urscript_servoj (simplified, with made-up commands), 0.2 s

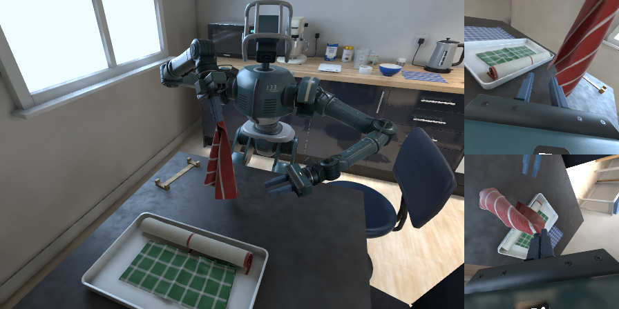R joints 111 16 -75 72 -85 81 -90, 560 20 386, 41 42 -81, 37 74 57, 2. L joints 64 69 -76 104 -29 21 -72, 538 193 155, 55 -80 -24, -81 -59 9, 32. Torso joints 275. Base. Camera 1190 333 705, -78 -33 -54, -39 92 0
right: servoj([1.9424, 0.2750, -1.3052, 1.2494, -1.4908, 1.4126, -1.5652])
right: rq_move(251)
left: servoj([1.1095, 1.2025, -1.3274, 1.8135, -0.5017, 0.3636, -1.2526])
left: rq_move(181)
set_torso([0.275])
set_base([0.000, 0.000, 0.0000])

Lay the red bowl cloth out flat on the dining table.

right: servoj([1.9415, 0.2763, -1.3052, 1.2520, -1.4912, 1.4118, -1.5652])
right: rq_move(255)
left: servoj([1.2349, 1.1644, -1.4610, 1.7952, -0.4783, 0.3701, -1.2865])
set_base([0.000, 0.000, 0.0001])
